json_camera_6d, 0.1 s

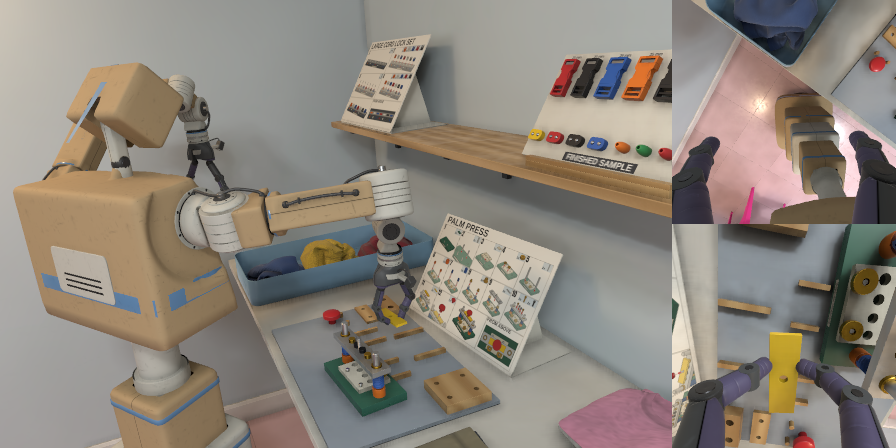R 141 224 1276, 10 93 35, -89 24 -40, 23, tips 0 -20 145, 0 19 146. L -367 -88 1505, 10 95 30, 83 9 -55, 126, tips 0 75 146, 0 -74 147. Base. Camera 1497, -10 -95 -30
{"right": {"position": [0.141, 0.224, 1.276], "rotation": [0.453, 0.276, -0.847, -0.886, 0.241, -0.396], "gripper": 0.023, "thumb": [0.000, -0.020, 0.145], "index": [0.000, 0.019, 0.146]}, "left": {"position": [-0.367, -0.088, 1.505], "rotation": [0.545, -0.306, 0.781, 0.833, 0.087, -0.547], "gripper": 0.126, "thumb": [0.000, 0.075, 0.146], "index": [0.000, -0.074, 0.147]}, "base": [0.000, 0.000, 0.000]}

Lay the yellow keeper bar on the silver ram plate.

{"right": {"position": [0.109, 0.215, 1.230], "rotation": [0.446, 0.286, -0.848, -0.892, 0.226, -0.393], "gripper": 0.008, "thumb": [0.000, 0.013, 0.127], "index": [0.000, -0.026, 0.116]}, "left": {"position": [-0.367, -0.088, 1.505], "rotation": [0.544, -0.307, 0.780, 0.833, 0.088, -0.546], "gripper": 0.126, "thumb": [0.000, 0.075, 0.146], "index": [0.000, -0.074, 0.147]}, "base": [0.000, 0.000, 0.000]}
